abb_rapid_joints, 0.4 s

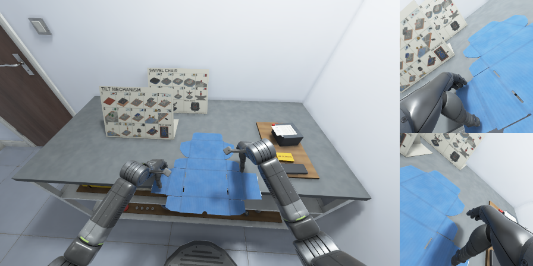R joints 20 16 -24 106 7 -84 27, 487 -157 858, 0 0 -100, 100 0 0, 96, tips 15 -12 123, 21 106 124, 3 106 125, -13 107 122, -28 104 102. L joints 2 23 -15 112 15 -72 24, 412 204 791, -5 -10 -99, -100 1 5, 85, tips 15 2 125, 21 -97 125, 4 -98 125, -12 -99 122, -28 -99 105. Torso joints 347. Base. Head 4 45. Camera 76 6 1441, 70 4 -72, 6 -100 0
T_ROB_R: MoveAbsJ [20.2,15.8,-23.9,106.1,6.6,-83.7,26.7], vmax, fine, tool0;
T_ROB_R: g_MoveTo 96.0;
T_ROB_R: Set_thumb [15.0,-12.1,123.0];
T_ROB_R: Set_index [21.1,106.0,124.1];
T_ROB_R: Set_middle [3.5,106.5,125.3];
T_ROB_R: Set_ring [-12.5,106.7,121.6];
T_ROB_R: Set_little [-28.2,104.4,102.2];
T_ROB_L: MoveAbsJ [2.2,22.8,-15.3,111.8,14.8,-72.2,24.4], vmax, fine, tool0;
T_ROB_L: g_MoveTo 85.2;
T_ROB_L: Set_thumb [15.2,2.4,125.1];
T_ROB_L: Set_index [21.0,-97.3,125.4];
T_ROB_L: Set_middle [4.2,-98.2,125.2];
T_ROB_L: Set_ring [-12.4,-99.0,121.6];
T_ROB_L: Set_little [-28.2,-99.2,105.1];
Set_torso [346.9];
Set_base [0.0,0.0,0.0];
Set_head [3.6,45.1];

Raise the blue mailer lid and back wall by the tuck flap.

T_ROB_R: MoveAbsJ [31.3,12.1,-30.9,98.9,4.0,-80.7,31.6], vmax, fine, tool0;
T_ROB_R: Set_thumb [14.9,-12.0,123.1];
T_ROB_R: Set_index [21.1,105.6,124.3];
T_ROB_R: Set_middle [3.4,106.7,125.3];
T_ROB_L: MoveAbsJ [-2.2,23.2,-13.1,112.2,17.1,-65.3,24.5], vmax, fine, tool0;
T_ROB_L: g_MoveTo 88.0;
T_ROB_L: Set_thumb [15.3,5.0,124.6];
T_ROB_L: Set_index [20.9,-98.2,125.1];
T_ROB_L: Set_middle [4.2,-98.4,125.2];
T_ROB_L: Set_ring [-12.4,-98.8,121.6];
T_ROB_L: Set_little [-28.1,-99.2,105.5];
